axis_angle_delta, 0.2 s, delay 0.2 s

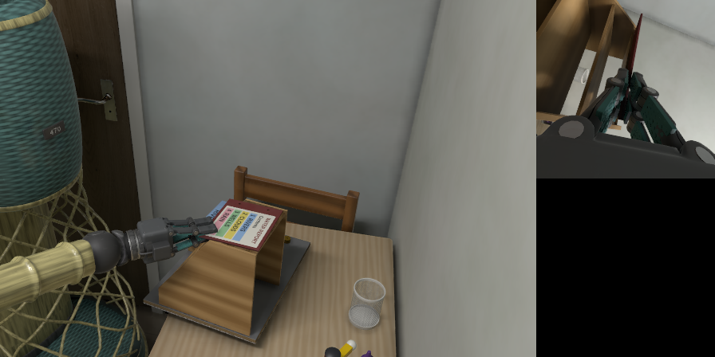R 619 9 264, 61 79 -3, -1 4 100, 6. Camera 1124 -710 974, -38 75 -55, 88 47 5

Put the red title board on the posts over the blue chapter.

position: -7.3 7.7 -2.0; rotation: -0.81 -0.36 0.47 3.0; gripper: 0.0
